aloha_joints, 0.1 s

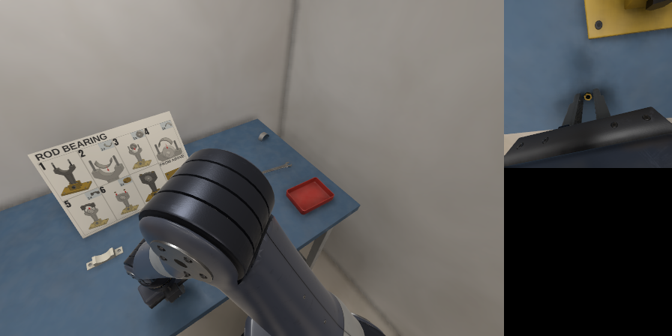R joints -70 40 101 0 40 25, 198 374 15, 0 -1 -100, 71 -71 1, 22. Torso joints 515. Base. Head 2 45. Camera 21 158 692, 70 3 -71, 4 -100 0
[-1.217, 0.697, 1.760, 0.000, 0.697, 0.432, 0.20, 0.515, 0.000, 0.000, 0.000, 0.041, 0.790]

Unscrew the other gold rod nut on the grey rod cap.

[-1.217, 0.648, 1.768, -0.002, 0.719, 0.460, 0.20, 0.515, 0.000, 0.000, 0.000, 0.042, 0.790]
